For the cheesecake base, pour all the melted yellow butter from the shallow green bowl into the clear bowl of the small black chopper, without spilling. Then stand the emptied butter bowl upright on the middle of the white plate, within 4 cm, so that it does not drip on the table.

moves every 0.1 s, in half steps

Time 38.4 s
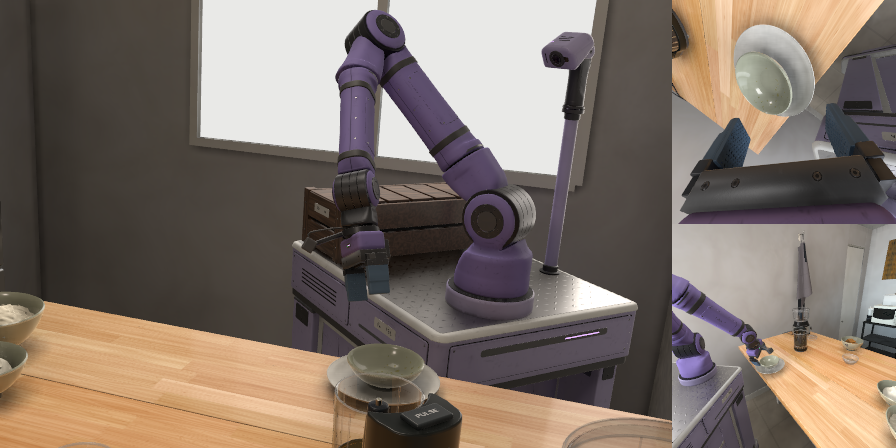C515 R523617569517588456468547583094e522505669

hold
hold
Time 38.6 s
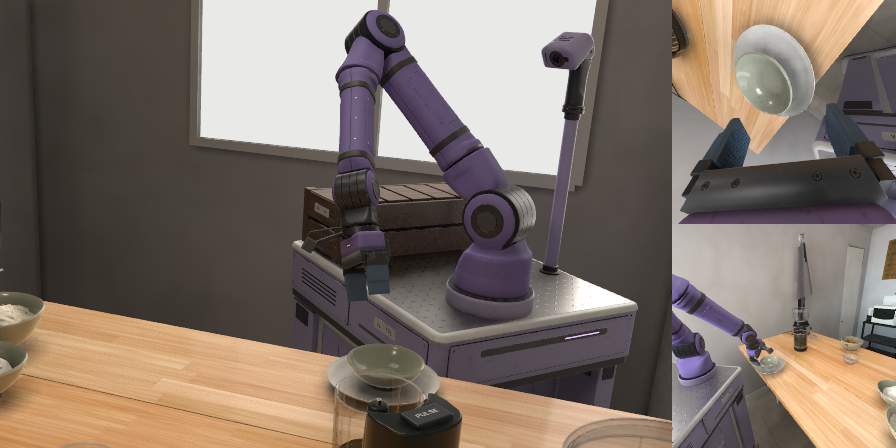C515 R523617569517588456468547583094e522505669

hold
hold
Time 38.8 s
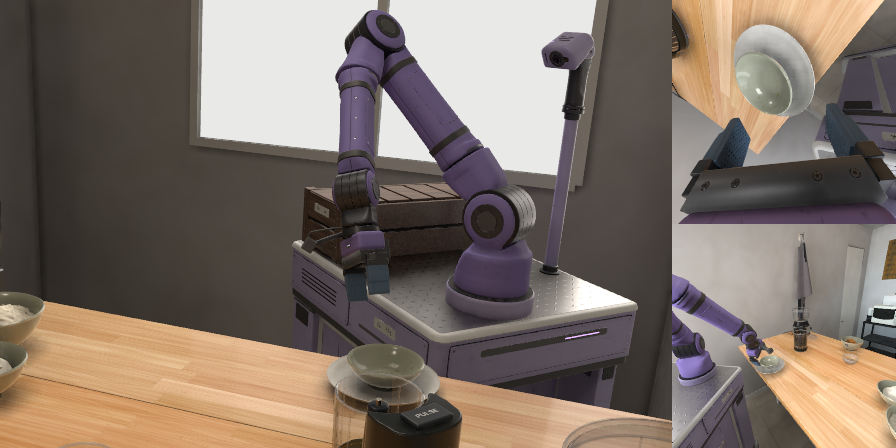C515 R523617569517588456468547583094e522505669

hold
hold
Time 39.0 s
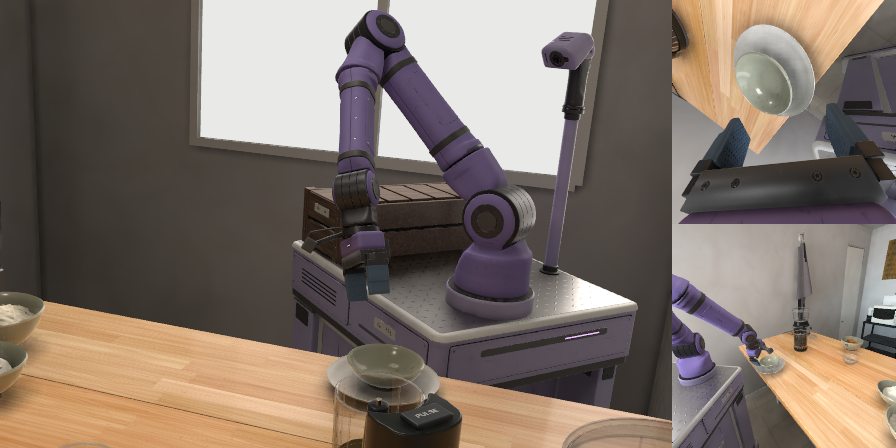C515 R523617569517588456468547583094e522505669

hold
hold
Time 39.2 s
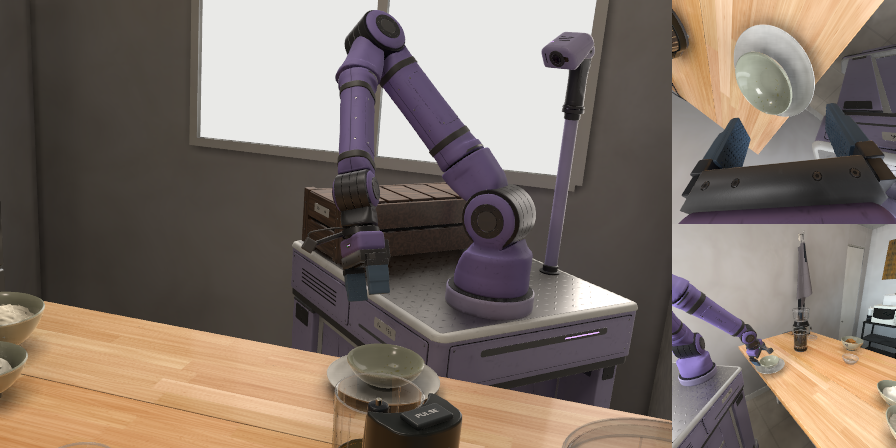C515 R523617569517588456468547583094e522505669

hold
hold
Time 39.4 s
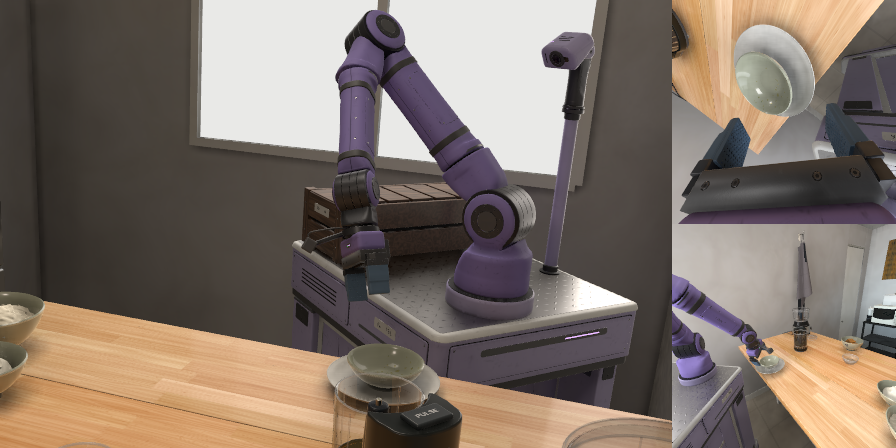C515 R523617569517588456468547583094e522505669

hold
hold
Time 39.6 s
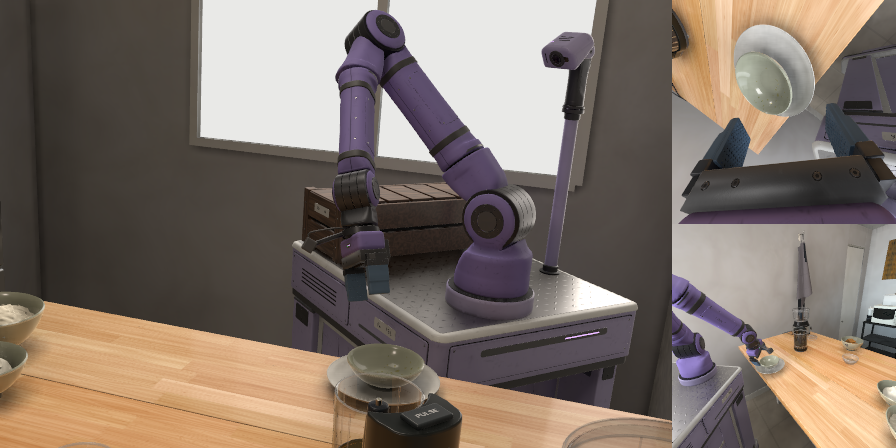C515 R523617569517588456468547583094e522505669

hold
hold
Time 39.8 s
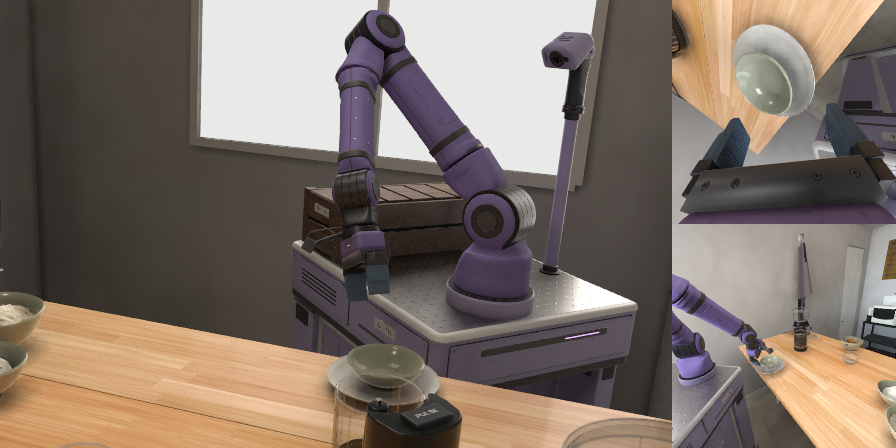C515 R523617569517588456468547583094e522505669

done
